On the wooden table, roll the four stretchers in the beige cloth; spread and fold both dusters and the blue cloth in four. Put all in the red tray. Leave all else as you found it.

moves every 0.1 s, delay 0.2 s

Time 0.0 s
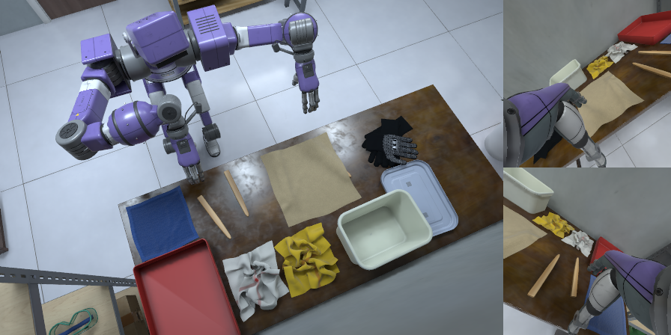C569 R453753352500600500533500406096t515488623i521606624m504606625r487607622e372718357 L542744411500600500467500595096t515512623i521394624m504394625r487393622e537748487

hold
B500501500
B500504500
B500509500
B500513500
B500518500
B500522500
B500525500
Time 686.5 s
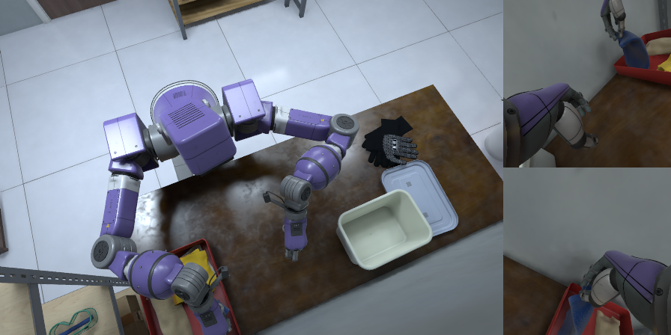C569 R480752235509600501532498405004t516539623i523557625m506559625r490544556e402737278 L529764287501599489492511599044t515483624i524424625m507424625r490460566e572739374

R502494501
R502497500
hold
R500500500
hold
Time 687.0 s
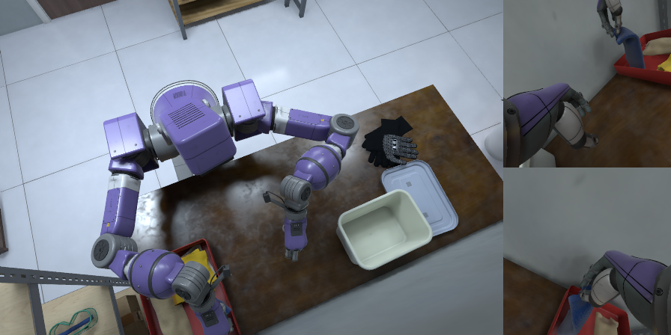C569 R481749235509600501532498405004t516539623i523557625m506559625r490544556e404735278 L529764287501599489492511599044t515483624i524424625m507424625r490460566e572739374

hold
hold
hold
hold
hold
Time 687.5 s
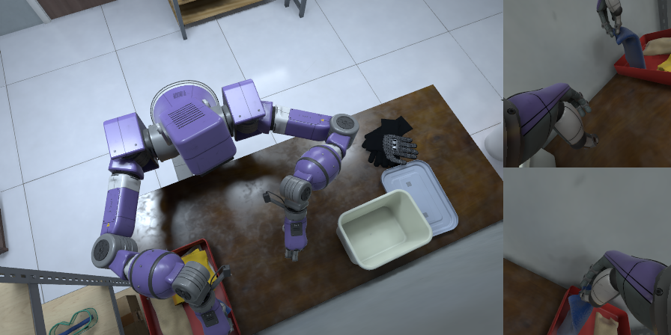C569 R481749235509600501533498405004t516539623i523557625m506559625r490544556e403735278 L529764287501599489492511599044t515483624i524424625m507424625r490460566e572739374

hold
hold
R498502499
R496504499
R493506498
R492508498
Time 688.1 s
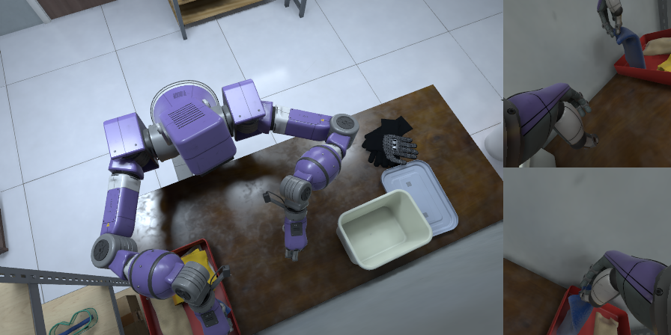C569 R480750235509600501533498405004t516539623i523557625m506559625r490544556e403735278 L529764287501599489492511599044t515483624i524424625m507424625r490460566e572739374

R491510497
R492510498499500500500
R493510498
R493511497
R494511497
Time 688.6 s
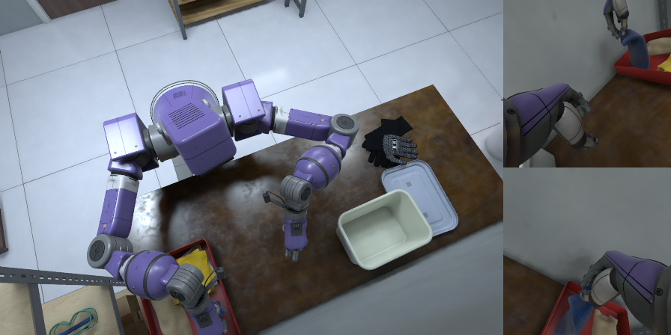C569 R475755233509600500532497405004t516539623i523557625m506559625r490544556e398739278 L529764287501599489492511599044t515483624i524424625m507424625r490460566e572739374

R494511497
R493511497
R493511497
R493510497
R493511497
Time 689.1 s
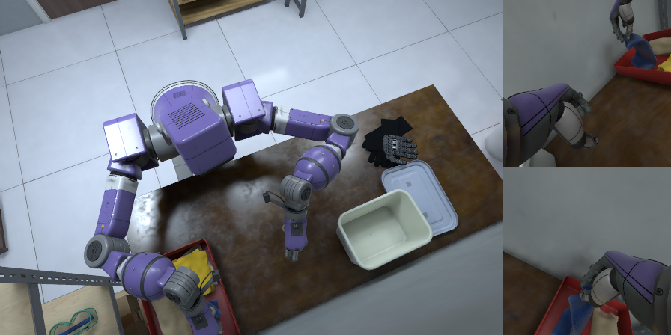C569 R472760232509600500533497406004t516539623i523557625m506559625r490544556e394742279 L529764287501599489492511599044t515483624i524424625m507424625r490460566e572739374

R493511497
R494511498
R494511498
R494511498
R493511498
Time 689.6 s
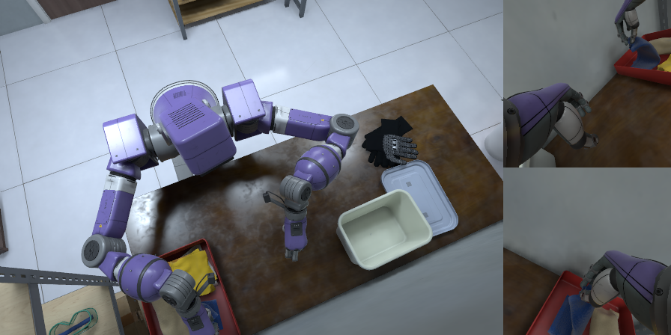C569 R469766230509600500533497405004t516539623i523557625m506559625r490544556e391746280 L529764287501599489492511599044t515483624i524424625m507424625r490460566e572739374

R494512498e492503502
R494512498
R495512498
R497512499
R499512499
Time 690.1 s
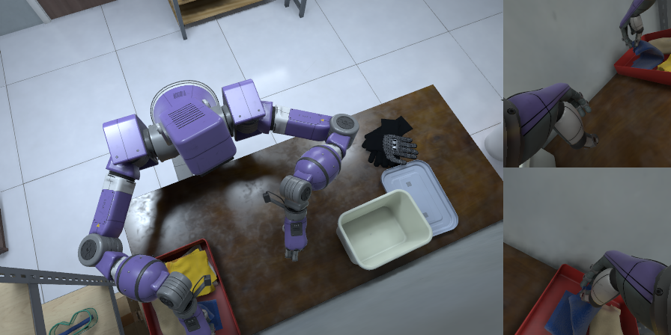C569 R466772229509600500533497405004t516539623i523557625m506559625r490544556e387748281 L529764287501599489492511599044t515483624i524424625m507424625r490460566e572739374

R500513500
R501513500
R501511501
R501507501
R501503500
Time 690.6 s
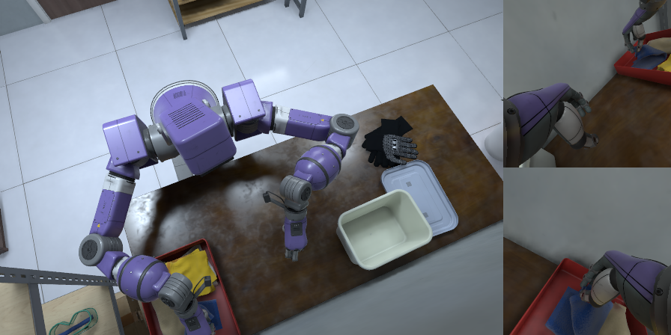C569 R466778229509600500532497405004t516539623i523557625m506559625r490544556e386752281 L529764287501599489492511599044t515483624i524424625m507424625r490460566e572739374

hold
hold
hold
R501495501501500499500
R502490501501499499500
R503485501
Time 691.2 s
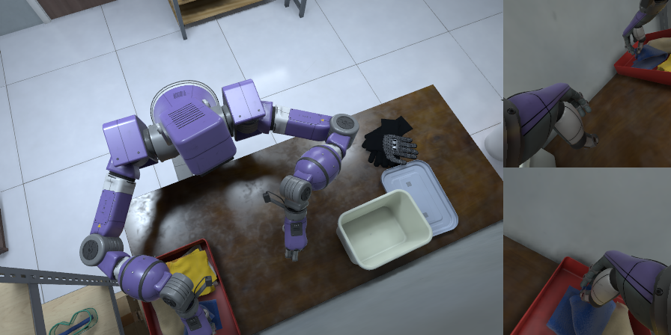C569 R466778230510600500533497405004t516539623i523557625m506559625r490544556e386752281 L529764287501599489492511599044t515483624i524424625m507424625r490460566e572739374

R503482501500499499500
R504480502501498498500
R505480502501498498500
R505479502501499498500
R505480502501499498500
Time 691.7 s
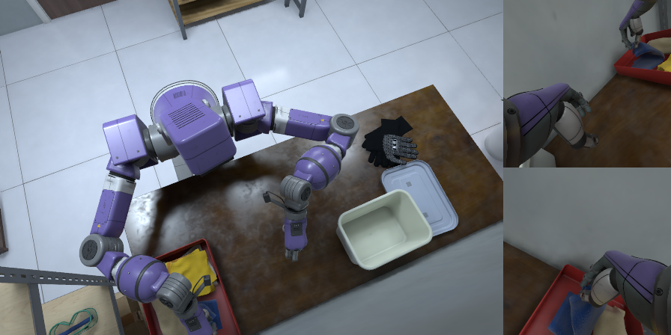C569 R468768230512599502535497406004t516539623i523557625m506559625r490544556e388748280 L529764287501599489492511599044t515483624i524424625m507424625r490460566e572739374

R505480502501499497500e503489498
R506481503502500497500
R506481503502500496500
R507481503501500496500
R507481503501500497500
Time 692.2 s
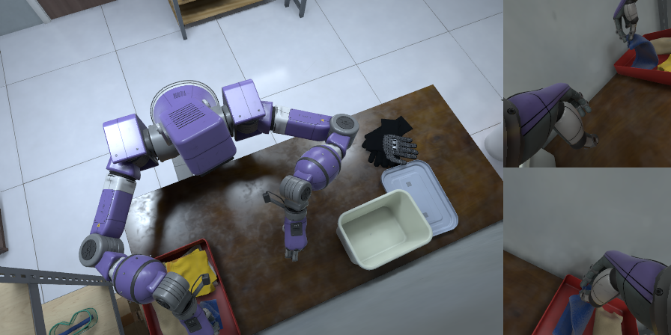C569 R471759232517598504536498407004t516539623i523557625m506559625r490544556e391743279 L529764287501599489492511599044t515483624i524424625m507424625r490460566e572739373

R507480503501500497500
R507482503501500497500
R507481503501500497500
R507480503502500496500
R507479503502500496500
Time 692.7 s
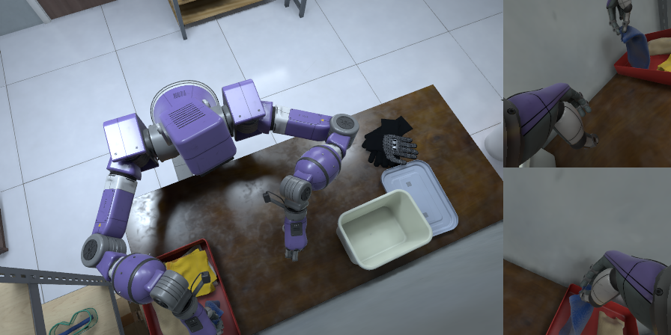C569 R475749233523597506536497407004t516539623i523557625m506559625r490544556e394740279 L529764287501599489492511599044t515483624i524424625m507424625r490460566e572739373

R507478502501500497500
R508476503501500497500
R507478503501500496500
R508480504501500496500e506488500
R509485504501500496500
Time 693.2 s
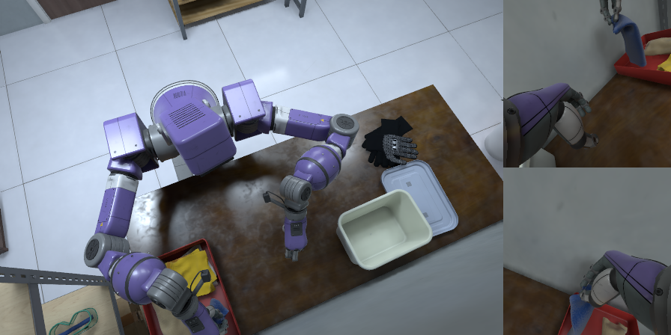C569 R480736235530595509536498407004t516539623i523557625m506559625r490544556e398734278 L529764287501599489492511599044t515483624i524424625m507424625r490460566e572739373

R510490504501500497500
R513496505502500497500
R516498506502500496500
R519500507501500496500
R521501508501500496500
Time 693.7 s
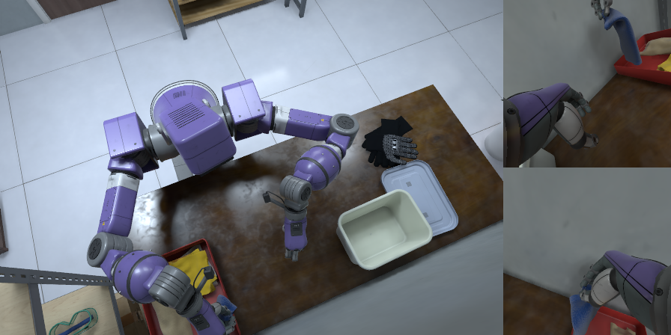C569 R486733238535593511535498406004t516539623i523557625m506559625r490544556e402732278 L529764287501599490492511599044t515483624i524424625m507424625r490460566e572739374

R520501508502500496500
R517502507502500496500
R513505505501500497500
R511510504501500497500
R509516504501500497500
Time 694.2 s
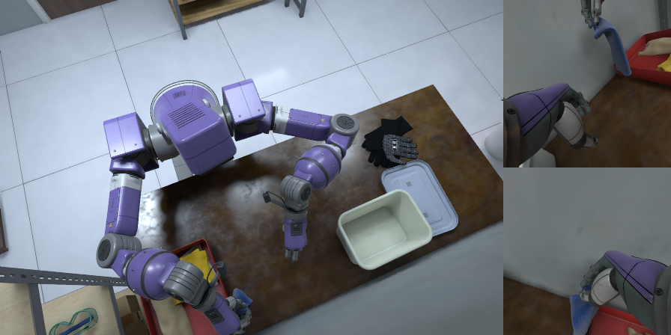C569 R496734242541590514535498406004t516539623i523557625m506559625r490544556e407734278 L529764287501599489492511599044t515483624i524424625m507424625r490460566e572739374

R507521503501500497500
R505519502
R503514501500500499500
R501508501
hold
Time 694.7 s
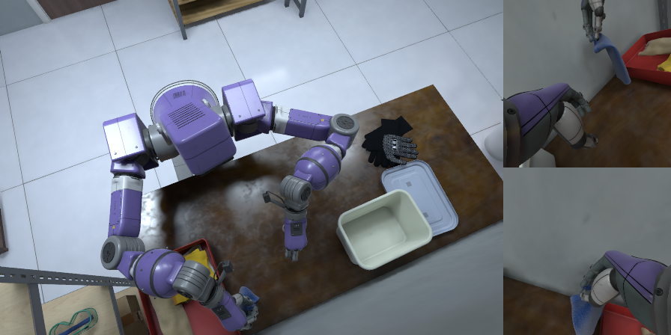C569 R499743243545588515535498406004t516539623i523557625m506559625r490544556e407741278 L529764287501599489492511599044t515483624i524424625m507424625r490460566e572739374

hold
hold
hold
hold
hold
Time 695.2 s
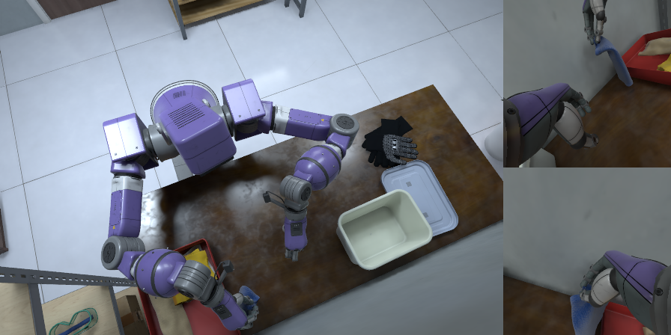C569 R499743243545588515535498406004t516539623i523557625m506559625r490544556e407741278 L529764287501599489492511599044t515483624i524424625m507424625r490460566e572739374

hold
hold
hold
hold
hold
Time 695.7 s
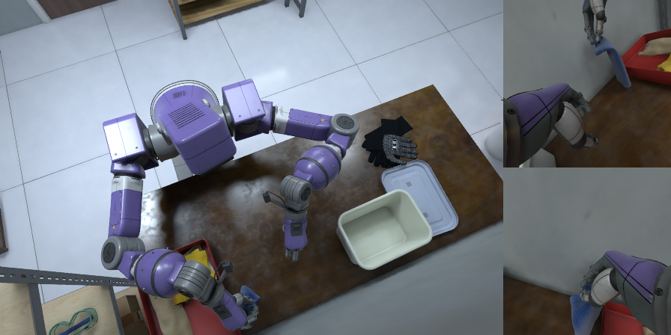C569 R499743243545588515535498406004t516539623i523557625m506559625r490544556e407741278 L529764287501599489492511599044t515483624i524424625m507424625r490460566e572739374

hold
hold
hold
hold
hold
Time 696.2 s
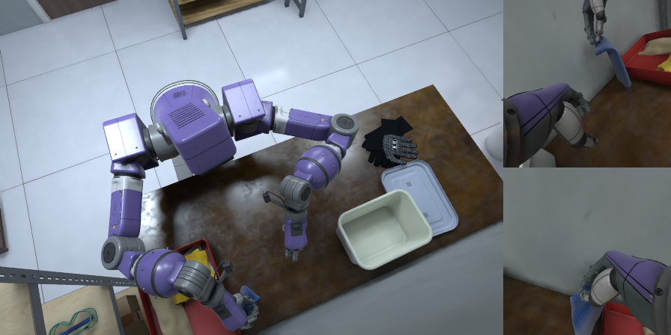C569 R499743243545588515535498406004t516539623i523557625m506559625r490544556e407741278 L529764287501599489492511599044t515483624i524424625m507424625r490460566e572739374

hold
hold
hold
hold
hold
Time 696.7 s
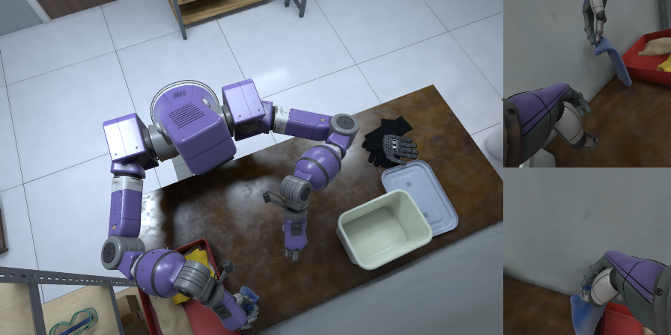C569 R499743243545588515535498406004t516539623i523557625m506559625r490544556e407741278 L529764287501599489492511599044t515483624i524424625m507424625r490460566e572739374

hold
hold
hold
hold
hold
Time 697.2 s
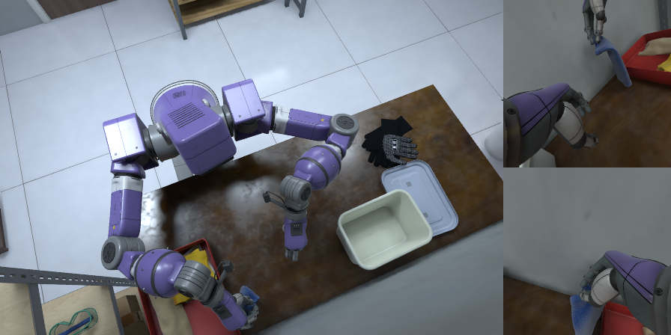C569 R499743243545588515535498406004t516539623i523557625m506559625r490544556e407741278 L529764287501599489492511599044t515483624i524424625m507424625r490460566e572739374

hold
R497501499e495499500
R494502499e492500500
R490503498500500501500e490501500
R488505497
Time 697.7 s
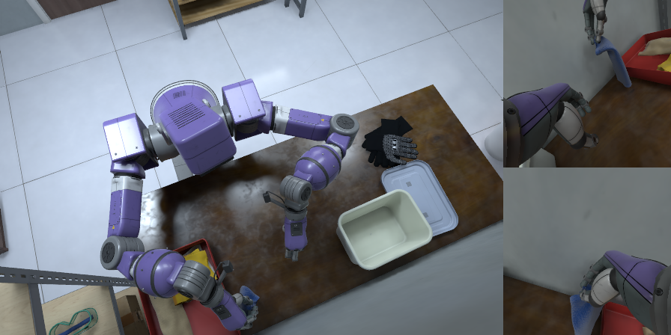C569 R497743243545588514535497406004t516539623i523557625m506559625r490544556e405741278 L529764287501599489492511599044t515483624i524424625m507424625r490460566e572739374

R486506497500501502500
R486506496
R487506496500500501500
R487506496499500501500
R487506496499500502500
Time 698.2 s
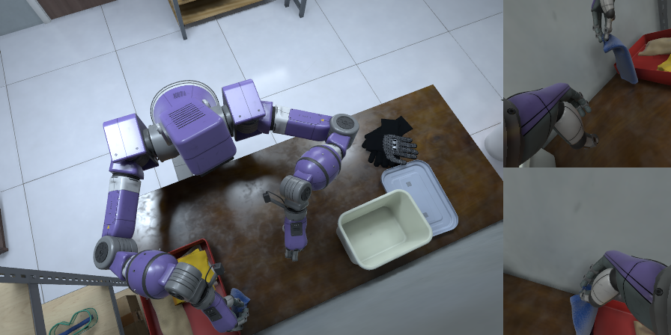C569 R491746241543589514535498406004t516539623i523557625m506559625r490544556e400743278 L529764287501599489492511599044t515483624i524424625m507424625r490460566e572739374

R487506496499500502500
R488507496500500502500
R488507496500500502500
R488507495499500502500
R488507495499500502500
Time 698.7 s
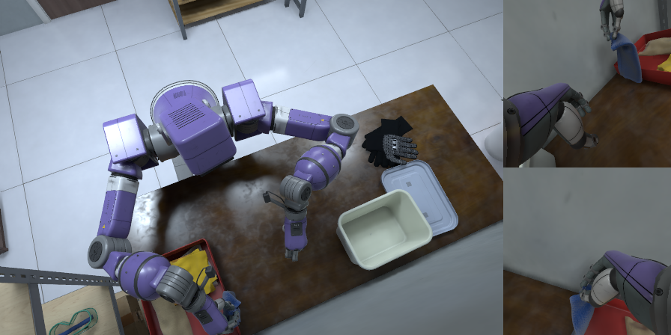C569 R484750239540591513535498406004t516539623i523557625m506559625r490544556e395745279 L529764287501599489492511599044t515483624i524424625m507424625r490460566e572739374

R488508496499500502500
R488508496499500503500
R489508496
R488508495500500503500
R488508495499500503500
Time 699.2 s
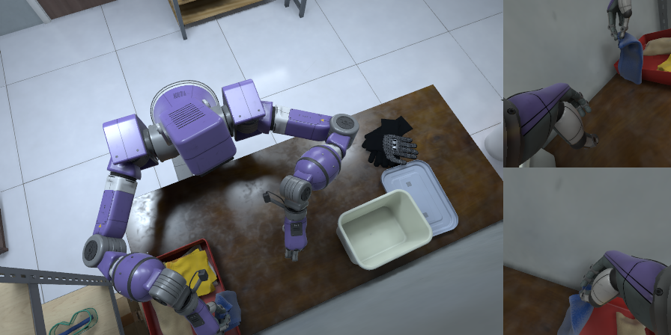C569 R478754236536592511535498406004t516539623i523557625m506559625r490544556e390747280 L529764287501599489492511599044t515483624i524424625m507424625r490460566e572739374

R488507495499500503500
R489508495499500503500
R488508495499500504500
R489508496499500504500e492499502
R489508495498500503500e491499502
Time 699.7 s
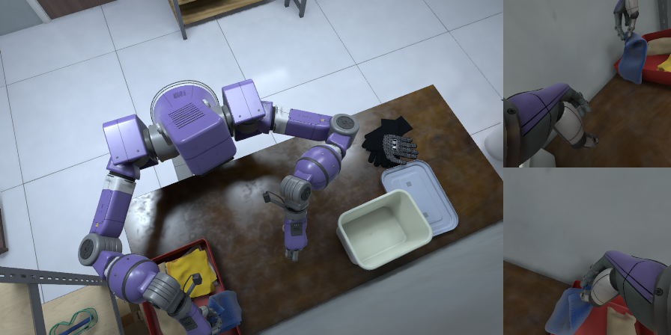C569 R471758234531595510535498406004t516539623i523557625m506559625r490544556e387748281 L529764287501599489492511599044t515483624i524424625m507424625r490460566e572739374

R489509495498500503500
R489510495499500503500
R489509495499500503500
R489509495499500504500
R490510495498500504500
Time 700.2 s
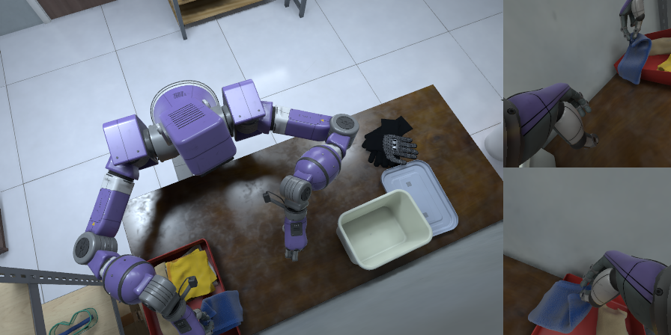C569 R465763231526596507535498406004t516539623i523557625m506559625r490544556e383748282 L529764287501599489492511599044t515483624i524424625m507424625r490460566e572739373

R491510495498500504500
R493511497499500504500
R496512498499500504500
R499514499498500504500
R501515500498500504500
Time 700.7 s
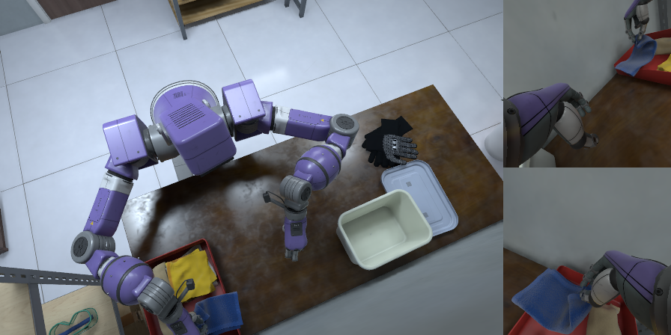C569 R461768229519598505535498406004t516539623i523557625m506559625r490544556e381749282 L529764287501599489492511599044t515483624i524424625m507424625r490460566e572739373

R502515500498500504500
R502514500499500504500
R505513501499500504500
R508512502499500503500
R509509502499500502500
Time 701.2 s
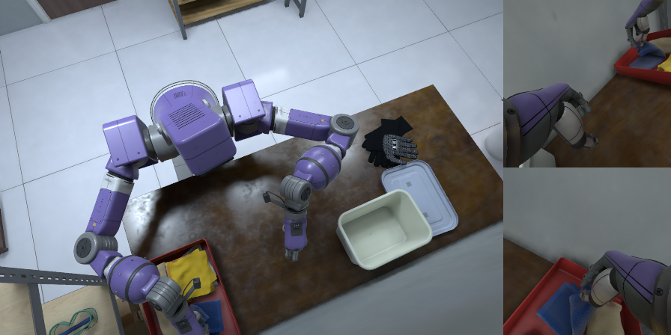C569 R462776229511599502535498407004t516539623i523557625m506559625r490544556e383752282 L529764287501599489492511599044t515483624i524424625m507424625r490460566e572739373

R507507502
hold
hold
hold
hold
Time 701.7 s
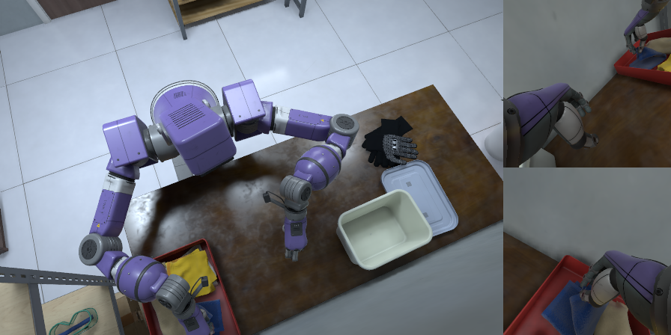C569 R465779230510600501536498407004t516539623i523557625m506559625r490544556e385753282 L529764287501599489492511599044t515483624i524424625m507424625r490460566e572739373

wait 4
R502502501500501500500
R503504501500502500500
R505506502500503501500
R505507501499504501500
R506508502499505500500
R506508502500505500500
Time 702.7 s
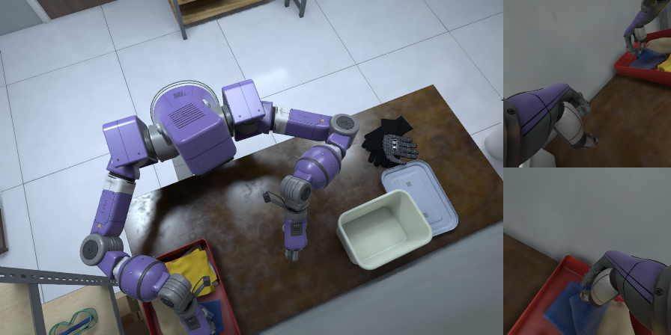C569 R466780230509600501533498406004t516539623i523557625m506559625r490544556e387754282 L529764287501599489492511599044t515483624i524424625m507424625r490460566e572739373

R507508502500504501500
R508509502500504501500e508500499
R508509502500504501500
R507507502499504501500
R505506502499503501500
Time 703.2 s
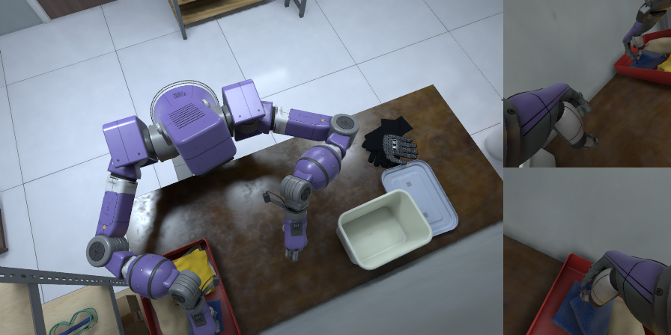C569 R469785231508600499525497403004t515539623i523557625m506559625r490544556e391755281 L529764287501599489492511599044t515483624i524424625m507424625r490460566e572739374

R502504501500502501500
Rt501507498i500497499m500495498r500499502
Rt500499500i500502500m500499500r500499505
R501500500t500494501i501504500m500502500r500496508
Rt500493501i500504500m500502500r500498507
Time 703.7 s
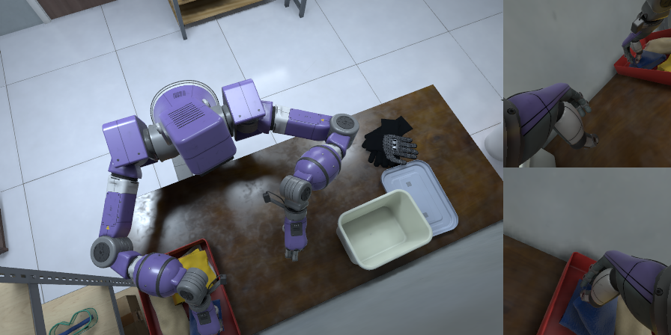C569 R471787231507600499521497402005t515538623i523557625m506560625r490543557e392756281 L529764287501599489492511599044t515483624i524424625m507424625r490460566e572739374

R500501500t499494501i500503501r500499505
Rt499495501i500504501m500503500r500500503
Rt500497500i500503500
hold
hold
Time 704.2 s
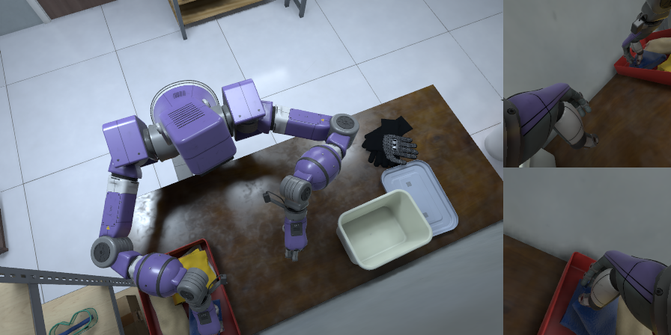C569 R471787232507600499521497402018t515530625i524563626m506563625r490540566e393756281 L529764287501599489492511599044t515483624i524424625m507424625r490460566e572739374

Rt500498500i500503500m500502500
Rt500497500m500503500
Rt500498500
hold
Rt500497500i500503500m500503500
hold
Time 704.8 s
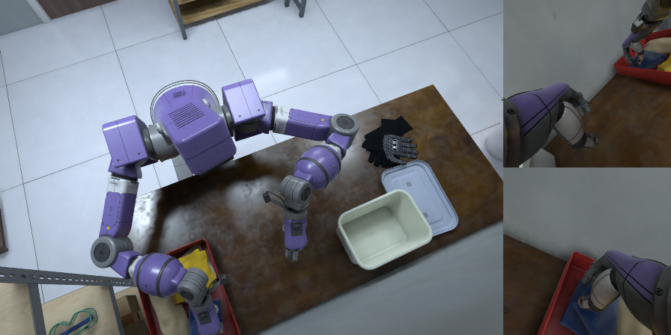C569 R471787232507600499521497402025t515527624i524567625m506567625r490540566e393756281 L529764287501599489492511599044t515483624i524424625m507424625r490460566e572739374

hold
R501501500
Rt500497500i500503500m500502500
Rt500497500m500503500
Rt500497500
Ri500501500
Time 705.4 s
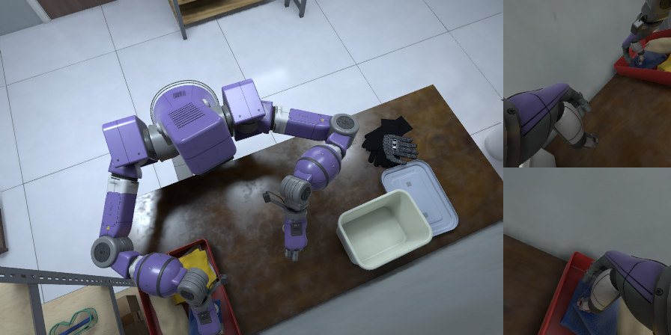C569 R471788232507600499521497402033t515523624i524571625m506571625r490540566e393756281 L529764287501599489492511599044t515483624i524424625m507424625r490460566e572739374

Rt500497500i500502500m500502500
Rt500497500i500503500m500503500
hold
hold
Rt500498500i500502500m500502500
Ri500502500m500502500
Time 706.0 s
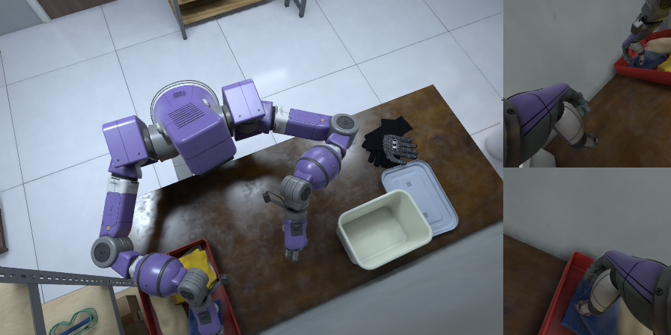C569 R471788232507600499521497402042t515518624i524576625m506576625r490540566e393756281 L529764287501599489492511599044t515483624i524424625m507424625r490460566e572739374

R499498500
R499495500
R498491501
R499491501
R499493501
hold
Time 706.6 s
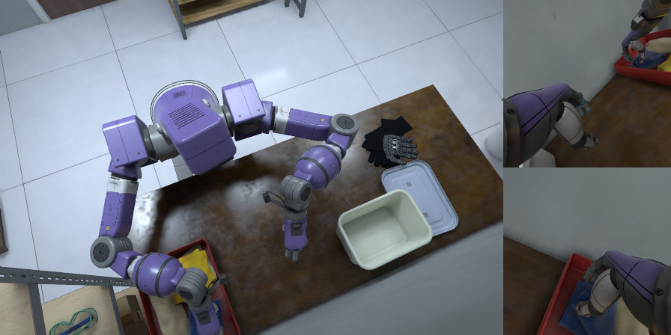C569 R471785232507600499521497402045t514517624i524577625m506577625r490540566e392755281 L529764287501599489492511599044t515483624i524424625m507424625r490460566e572739374

hold
hold
hold
hold
hold
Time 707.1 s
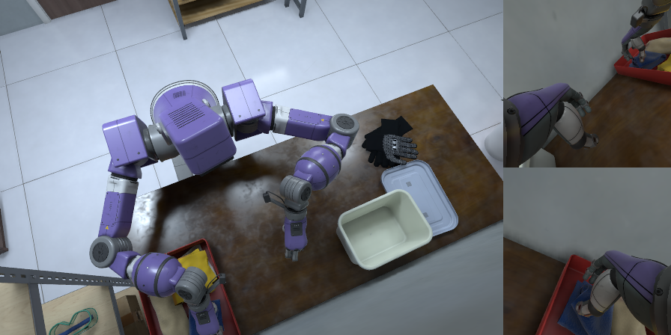C569 R471784232507600499521497402045t514517624i524577625m506577625r490540566e392755281 L529764287501599489492511599044t515483624i524424625m507424625r490460566e572739374

R499501497
R499502494
R498504492500501499500
R498506493
R498510495
R500511497t501501500
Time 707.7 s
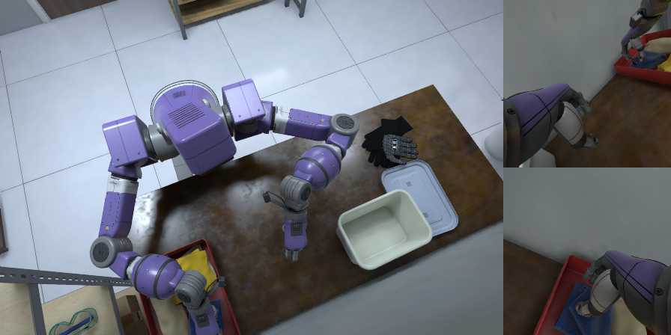C569 R470785229508600499520497402045t514517624i524577625m506577625r490540566e392755281 L529764287501599489492511599044t515483624i524424625m507424625r490460566e572739374

R500511498t501505500i500498500m500498500r500500499
R500507499t500501500r500501500
Rt500504500i500498500r500500499
Rt500498500i500499500r500500501
Rt500501500i500498500m500497500
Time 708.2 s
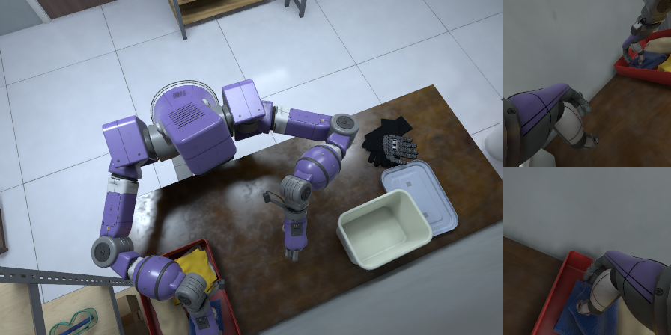C569 R470790228508600499520497402040t515520624i524575625m506575625r490540566e392757282 L529764287501599489492511599044t515483624i524424625m507424625r490460566e572739374

Rt500503500m500498500
Rt501508499i500497500m500497499r500500498
Rt501512498i500495499m500495498r500500497
Rt501511498i500494499m500494499r500500497
Rr500500497
Rt500505499i499496500m500496500r500500497
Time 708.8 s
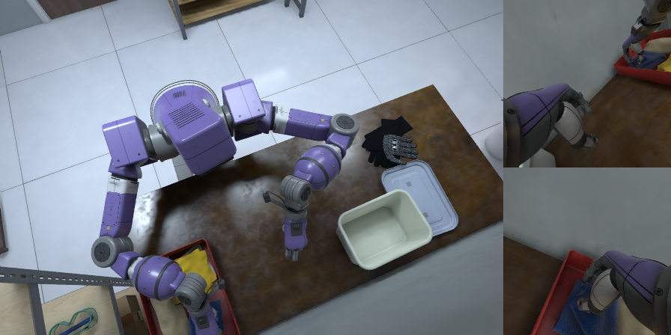C569 R470790228508600499520497402026t516529623i524570625m506570624r490540564e392757282 L529764287501599489492511599044t515483624i524424625m507424625r490460566e572739374

Ri499497500m500497500r500500497
Rt500503500i500497500m500497500r500500497
Rt500503500i500497500m500497500r500501497
Rt500504500i500497500m500497500r500501497
Rt500504499i500497499m500496499
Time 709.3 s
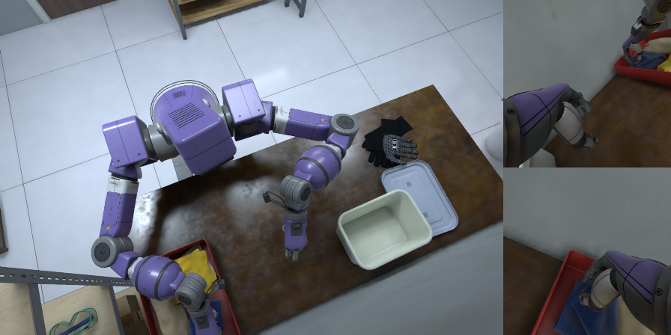C569 R470790228508600499520497402015t516535622i523565624m506565624r490540559e392757282 L529764287501599489492511599044t515483624i524424625m507424625r490460566e572739374

Rt500504499i500496499m500496499r500501498
Rt500504499
Rr500501499
Rt500504499m500497499r500501499
Ri500498500
Rt500505499i500497500
hold
Rm500497499
Rt501506498i499497499m500496499
